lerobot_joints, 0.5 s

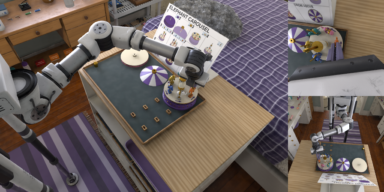R joints -24 104 96 82 98 83 -85, 880 -132 153, 35 17 -92, 44 -90 0, 4. Torso joints 681. Base. Camera 364 -550 858, 32 53 -79, 86 -51 0
{"j1.pos": -24.0, "j2.pos": 104.1, "j3.pos": 96.3, "j4.pos": 81.6, "j5.pos": 97.8, "j6.pos": 83.4, "j7.pos": -84.5, "grip.pos": 3, "t1.pos": 681.0, "forward.pos": 0.0, "left.pos": 0.0, "turn_left.pos": 0.0}

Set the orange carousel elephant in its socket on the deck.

{"j1.pos": -23.9, "j2.pos": 103.6, "j3.pos": 96.8, "j4.pos": 81.7, "j5.pos": 98.2, "j6.pos": 83.0, "j7.pos": -84.8, "grip.pos": 6, "t1.pos": 681.0, "forward.pos": 0.1, "left.pos": 0.2, "turn_left.pos": 0.0}
